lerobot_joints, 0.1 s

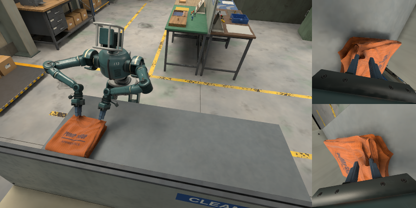R joints 96 48 -110 125 -137 62 0, 488 -140 902, 63 14 -76, -77 0 -64, 31. L joints 100 29 -112 120 -134 67 11, 481 52 909, 63 -14 -77, 77 -1 63, 30. Torso joints 351. Base. Camera 1221 631 1906, -70 -15 -70, -23 97 3
{"right_j1.pos": 95.8, "right_j2.pos": 48.1, "right_j3.pos": -110.2, "right_j4.pos": 124.7, "right_j5.pos": -137.4, "right_j6.pos": 61.6, "right_j7.pos": -0.4, "right_grip.pos": 28, "left_j1.pos": 99.7, "left_j2.pos": 29.4, "left_j3.pos": -111.7, "left_j4.pos": 120.0, "left_j5.pos": -133.6, "left_j6.pos": 67.0, "left_j7.pos": 11.5, "left_grip.pos": 27, "t1.pos": 350.7, "forward.pos": 0.0, "left.pos": 0.0, "turn_left.pos": 0.0}

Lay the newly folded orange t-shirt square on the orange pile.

{"right_j1.pos": 94.6, "right_j2.pos": 47.4, "right_j3.pos": -110.4, "right_j4.pos": 123.0, "right_j5.pos": -138.3, "right_j6.pos": 60.6, "right_j7.pos": -0.4, "right_grip.pos": 28, "left_j1.pos": 98.7, "left_j2.pos": 29.2, "left_j3.pos": -112.0, "left_j4.pos": 118.1, "left_j5.pos": -134.3, "left_j6.pos": 65.8, "left_j7.pos": 10.7, "left_grip.pos": 27, "t1.pos": 350.7, "forward.pos": -0.2, "left.pos": 0.2, "turn_left.pos": 0.0}
